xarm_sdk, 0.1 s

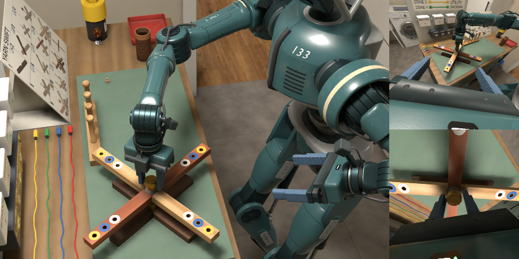R 516 80 127, 1 2 -100, -70 72 1, 40. L 297 346 330, 64 -66 -39, -75 -66 -11, 110. Base. Camera 770 1023 1221, -27 -68 -69, -93 37 0
right.set_servo_cartesian([516.0, 79.6, 127.0, 179.7, 1.4, -135.9])
right.set_gripper_position(312)
left.set_servo_cartesian([297.2, 345.7, 330.1, -163.5, -66.1, -63.8])
left.set_gripper_position(850)
base.move(0.0, 0.0, 0.0)

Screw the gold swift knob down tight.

right.set_servo_cartesian([516.2, 79.5, 126.9, 179.6, 1.4, -136.0])
right.set_gripper_position(13)
base.move(-0.2, 0.0, 0.0)
